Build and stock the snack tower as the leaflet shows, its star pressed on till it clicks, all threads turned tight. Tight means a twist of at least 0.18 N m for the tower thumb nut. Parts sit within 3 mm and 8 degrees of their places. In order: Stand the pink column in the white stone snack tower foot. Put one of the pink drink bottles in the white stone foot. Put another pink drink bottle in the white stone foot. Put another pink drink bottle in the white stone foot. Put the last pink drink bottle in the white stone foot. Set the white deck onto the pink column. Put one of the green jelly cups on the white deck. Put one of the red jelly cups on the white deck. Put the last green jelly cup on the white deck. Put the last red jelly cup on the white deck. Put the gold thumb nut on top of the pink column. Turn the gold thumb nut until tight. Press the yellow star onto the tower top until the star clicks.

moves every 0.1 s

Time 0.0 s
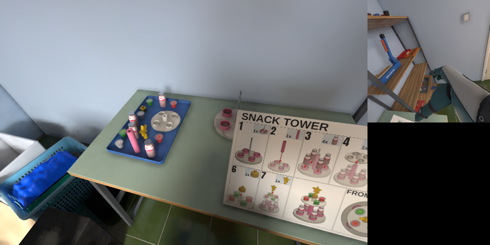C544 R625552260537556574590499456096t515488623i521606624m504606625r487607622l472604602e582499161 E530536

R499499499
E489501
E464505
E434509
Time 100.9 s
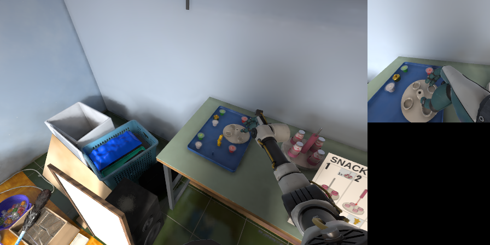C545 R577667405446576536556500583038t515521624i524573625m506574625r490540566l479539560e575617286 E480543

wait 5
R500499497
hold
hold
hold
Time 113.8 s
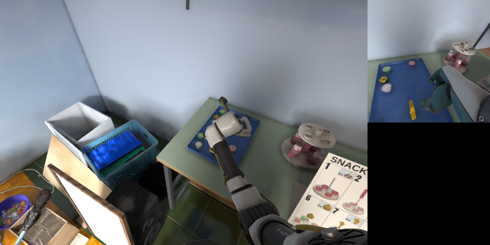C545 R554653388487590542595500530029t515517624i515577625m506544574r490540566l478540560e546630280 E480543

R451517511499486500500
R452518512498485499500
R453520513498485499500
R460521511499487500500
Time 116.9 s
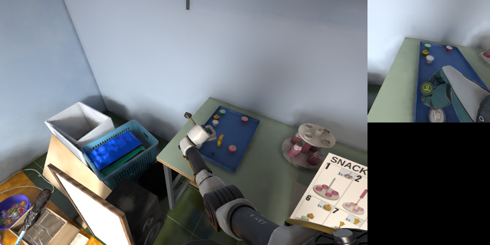C545 R521680400476591533581500559014t515527625i515568625m506544574r490540566l478540560e525624289 E480543

Rt500502500i500498500
Rt500504499i500496499r500500499
Rt501508498i501492498m500500497r500500497l501500498
R500497499t501510497i501490497
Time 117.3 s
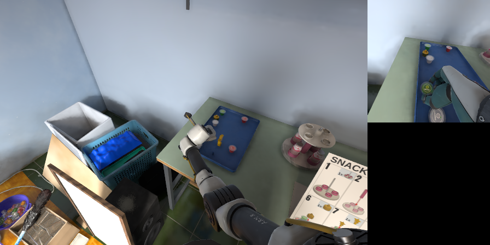C545 R521680400476591533581500559012t515528624i515567625m506544574r490540565l478540559e525624289 E480543

R500485498500502500500t501511497i502489497m500500497r500500497l501500497
R502471497500506500500m500500497r500500497
R510461495500510500500m500500497r500500497l501500498
R519457492500512500500i501489497m500500497r500500497l500500498
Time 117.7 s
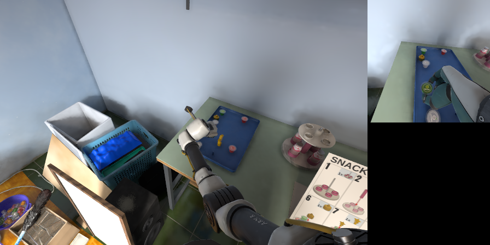C545 R524669400479591535586501552011t515529624i516566625m507544569r490540562l479540556e525625289 E480543

R529459490500514500500m500500497r500500497l500500498
R537464488500515499500m500500497l500500498
R542470486500515499500m500500497r500501497l500501498
R544475485500515500500
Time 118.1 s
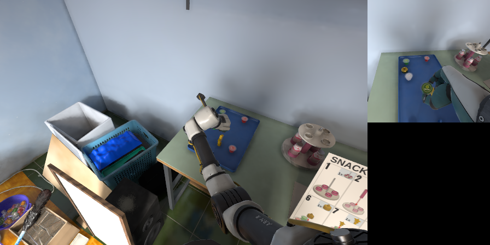C545 R539654395486591539594500533011t515529624i515566625m507544566r490540559l479540554e531626288 E480543

R547478485500515500500m500500497l500501498
R548480485500515500500
R549484485499515500500m500501498r499501499l500501498
R549486484499515500500
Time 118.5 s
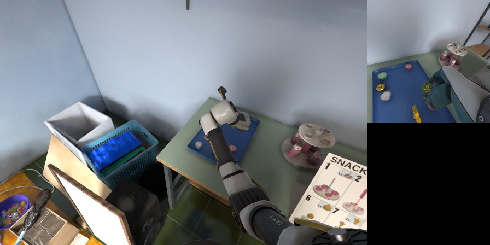C545 R559646390494591541599501512011t515529624i515566625m507544563r490541557l478541552e544626289 E480543

R549487484500515499500
R550488484500514499500r500502499
R550489484499514500500
R549490485500515500500
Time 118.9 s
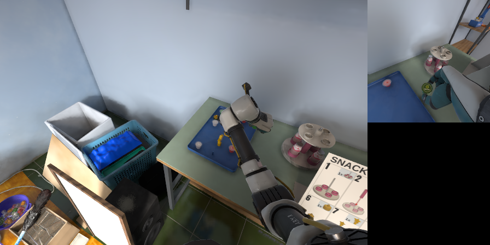C545 R581641384503591541600501491011t515529624i515566625m507545563r490543556l478542551e559622289 E480543

R549492485500515500500
R550492484500515500500
R550493484500515499500
R550494484499515499500
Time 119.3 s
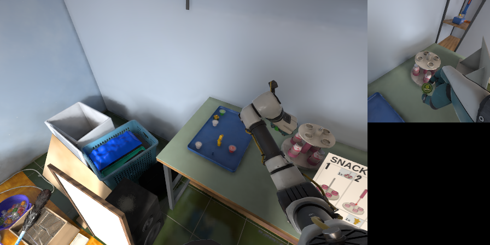C545 R603639378512591539595501469011t515529624i515566625m507545563r490543556l478542551e574616288 E480543

R550494484499514500500
R550495483500514500500
R550497483500515500500
R550498483500515500500
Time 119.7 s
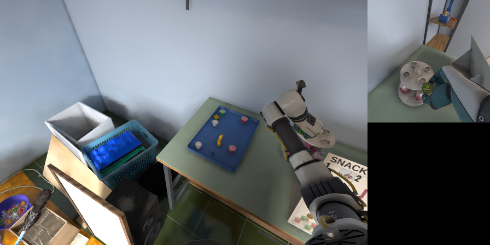C545 R625637372520592535586500449011t515529624i515566625m507545563r490543556l478542551e585608287 E480543

R550499483500515500500
R547501482500514499500
R538504484500512499500
R527506487500509500500
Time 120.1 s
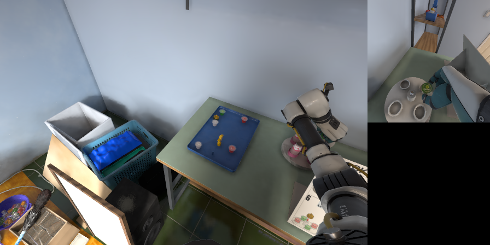C545 R645638366527592530574500433011t515529624i515566625m507545563r490543556l478542551e589602289 E480543

R513503492
R503500495
hold
R498499495501501499500
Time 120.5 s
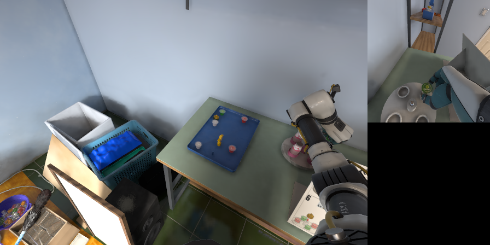C545 R649640365528592529572500430011t515529624i515566625m507545563r490543556l478542551e589601291 E480543

hold
hold
R499498496500500500500
hold
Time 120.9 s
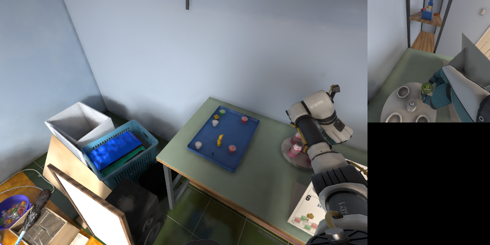C545 R649640365528592529571500430011t515529624i515566625m507545563r490543556l478542551e589601291 E480543

hold
R498501496501500497500
R497504496502500494500
R496506496502500494500
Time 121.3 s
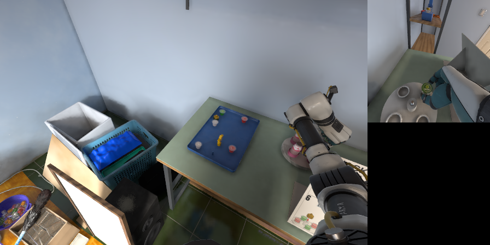C545 R648641365532590530571498430011t515529624i515566625m507545563r490543556l478542551e588602290 E480543

R497506496502500495500
R498506496
R499506496
R499503496
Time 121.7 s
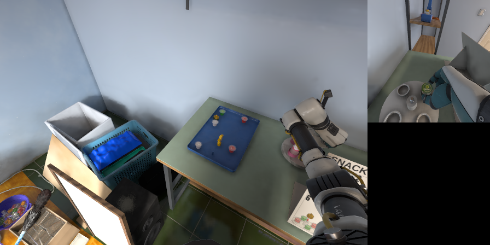C545 R648644366536588531571496430011t515529624i515566625m507545563r490543556l478542551e587605290 E480543

R499500496
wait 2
Rt500505499i501494499
Rt501500500i500499500
Rt500498500i500502500
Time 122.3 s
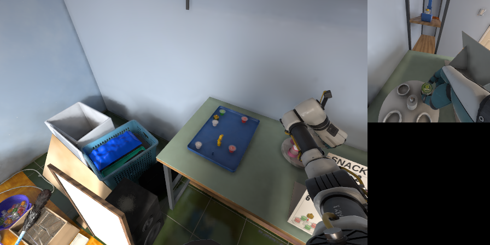C545 R648645366535588531571496430013t516528624i515567625m507545563r490543556l478542551e587605290 E480543

Rt500496500i500504500
Rt499489500i500511500m500499503r500499502l500499501
Rt499487500m500499507r500497503l501498505
Rt500491500i500506500m500498507r500499505l500499504
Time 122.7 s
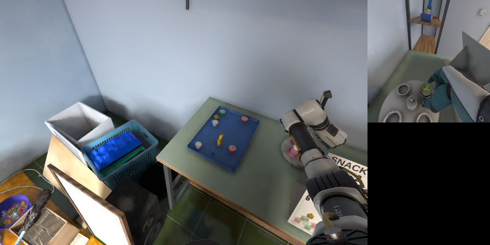C545 R648645366535588531571496430028t515517624i515577625m507544567r490541558l478540553e586605290 E480543

Rt500497500m500499507r500499503l501498504
Rm500500505r500501505l500499505
Rr500499505
Rm500501502r500499505
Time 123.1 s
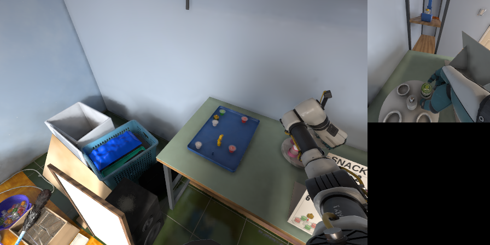C545 R648645366535588531571496430029t515516624i515577625m507543573r490541564l478539559e587605290 E480543

hold
hold
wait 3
R498492495
R496482493
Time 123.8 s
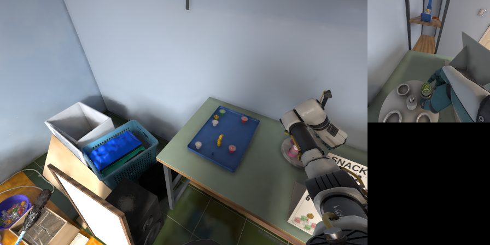C545 R648644365535588531571496430029t515516624i515577625m507544574r490540566l478539559e587605289 E480543

R488477493501499500500
R476481493502498499500
R463489494503496498500
R453496495504495498500
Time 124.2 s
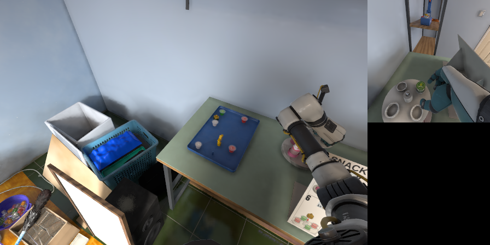C545 R639637364536587534574496433029t515516624i515577625m507544574r490540566l478539559e591605284 E480543

R448502497504495498500
R446506498504495498500
R446508498504495498500
R446510498503495498500
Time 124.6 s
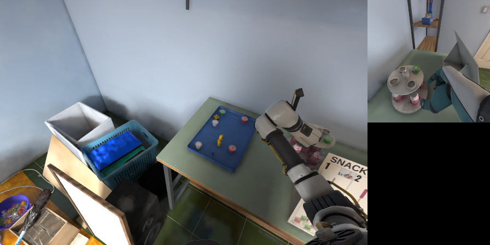C545 R617638364536583542578498438029t515516624i515577625m507544574r490540566l478539559e584615280 E480543

R447511499503495498500
R447512500504495498500
R448513500504495498500
R448515500504495498500
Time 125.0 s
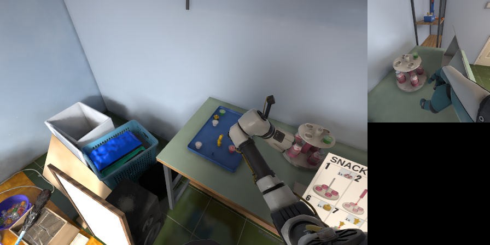C545 R595644364535580548583498444029t515516624i515577625m507544574r490540566l478539559e566627278 E480543

R449516501505494498500
R449518502505494498500
R451520503504495498500
R451523505504495499500
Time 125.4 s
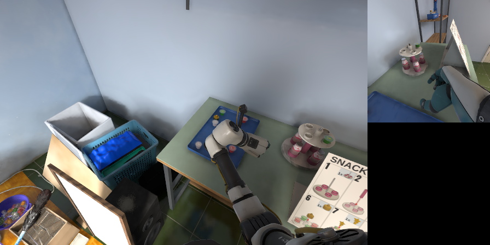C545 R573651366533576556587499450029t515516624i515577625m507544574r490540566l478539559e546633274 E480543

R455527507504494499500
R461531509505494498500
R471532511504495499500
R485529511503496500500
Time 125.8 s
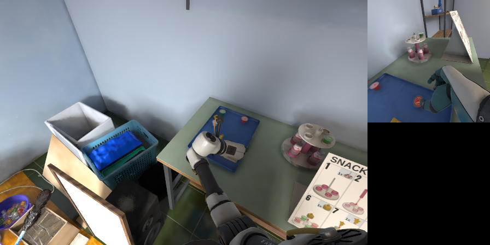C545 R557663371530572562590499457029t515516624i515577625m507544574r490540566l478539559e533634273 E480543

R496520508502497500500
R500509503
R500501500501500500500
hold
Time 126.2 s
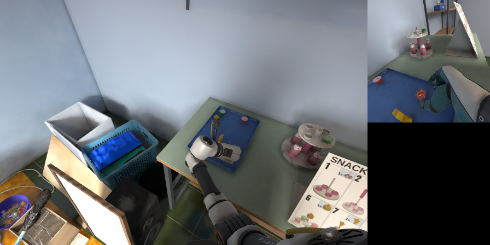C545 R556669373529571564591500459029t515516624i515577625m507544574r490540566l478539559e532633274 E480543

hold
hold
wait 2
R502510505
R505522511
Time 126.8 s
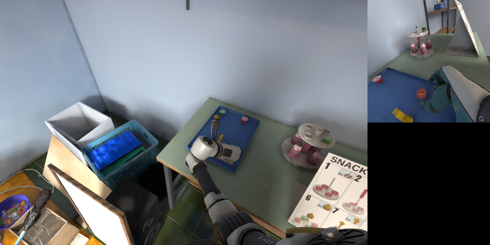C545 R557672375529571564591500459029t515516624i515577625m507544574r490540566l478539559e532633275 E480543

R506525512
R505522510
R503512505
R501503501
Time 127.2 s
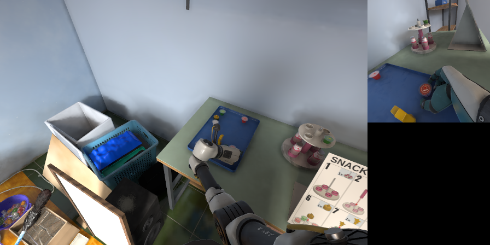C545 R558680379529571564591500459029t515516624i515577625m507544574r490540566l478539559e532630281 E480543

R499499499
hold
Rt500505500i500495500
hold
Rt500505500i500495500
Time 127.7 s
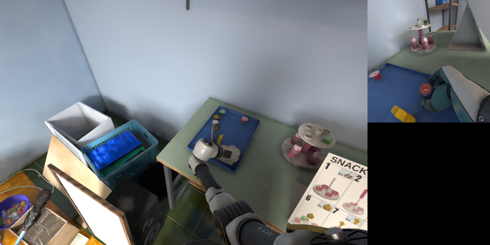C545 R558680379529571564591500459024t515519624i515574625m507544574r490540566l478539559e532630281 E480543

Rt500504500i500495500
Rt500504500i500495500
Rt500504500i500495500
Rt500504500i500495500
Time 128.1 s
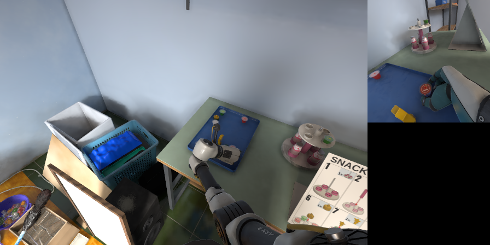C545 R558680379529571564591500459017t515524624i515568625m507544574r490540566l478539559e532630281 E480543

Rt500504500i500495500
Rt500504500i500495500
Rt500502499i500498499
Rt500506498i501494498m500500499r500500499l501500499
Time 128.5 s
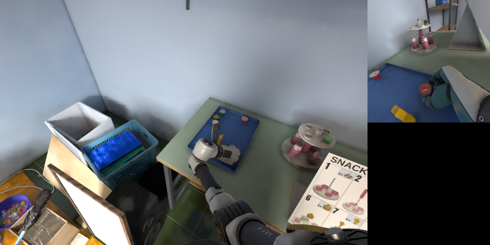C545 R558680379529571564591500459014t515526625i515566626m507544574r490540566l478539559e532630281 E480543

Rt501510497i502490497m500500497r500500497l501501497
R500497498
R502487498500501500500m500500497r500500497
R507475498500503500500i501490497m500500497r500500497l500500498
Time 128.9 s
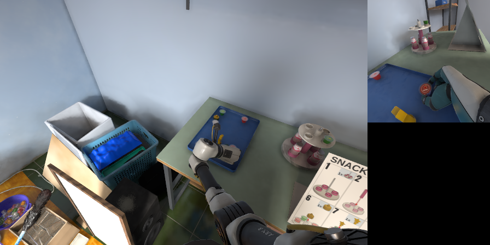C545 R559678379529571564591500458013t515527624i516565625m507544571r490540563l479540556e532630280 E480543

R519468498500506500500t501510498m500500497l500500498
R530466496500508500500m500500497r500500497l500501498
R538467496500508500500m500500497r500500497l501501498
R541470496500509500500m500500497l500501498
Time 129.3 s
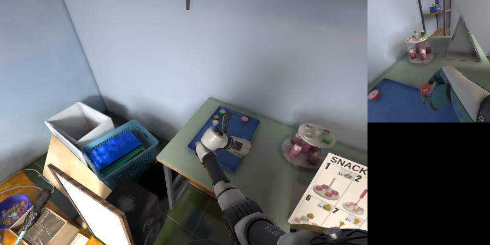C545 R570664378535571561586501450013t515527624i516564625m507544567r490540560l479541554e539630282 E480543

R544471495500509499500m500500497r500501497l500501498
R545472495500509499500
R546473495500510500500m500501498l500501498
R545475495500510500500
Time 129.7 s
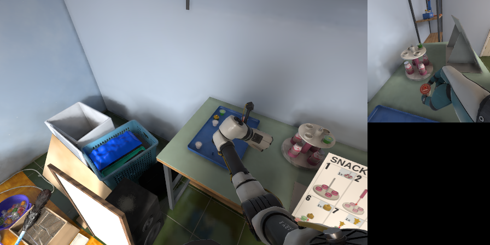C545 R590653377543571556579500438013t515527624i516564625m507544564r490541557l478542552e552627285 E480543

R545476495500509500500r499501499
R546477495500509500500
R547478495500509500500
R548481495500509500500m500500499r500502499
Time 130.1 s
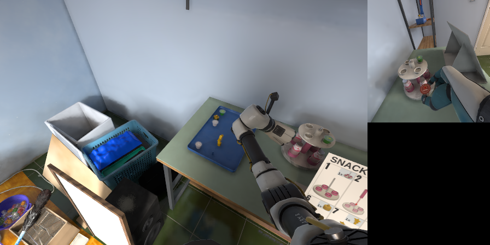C545 R610644375550571550570501429013t515527624i516564625m507545563r490542556l478542551e564620289 E480543

R549483494500509499500
R547487494500509499500
R538495494500508500500
R527501495500506500500
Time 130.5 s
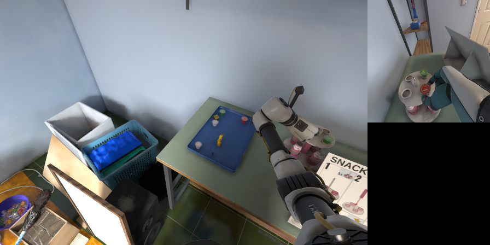C545 R630639374556571543560500420013t515527624i516564625m507545562r490543555l478542551e573612294 E480543

R514502496
hold
hold
hold
hold
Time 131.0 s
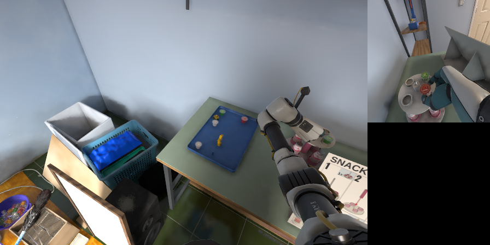C545 R634640373557571541558500419013t515527624i516564625m507545562r490543555l478542551e573611295 E480543

hold
hold
R499501496
R498504496501500499500
R498506496
